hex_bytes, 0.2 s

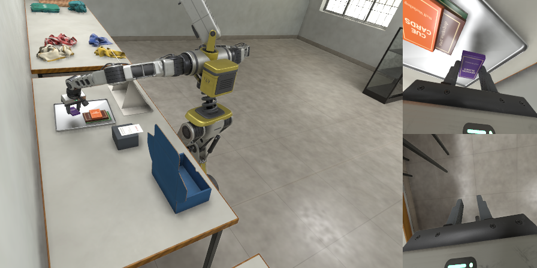R 49 747 1816, -22 93 30, 81 0 59, 32. L -607 821 1223, -25 94 23, -68 0 -73, 43. Base. Camera 892, 8 58 81, 99 -14 0

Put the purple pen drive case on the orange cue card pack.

800800800800800800B608906F37CB7087F0520A2E800800800
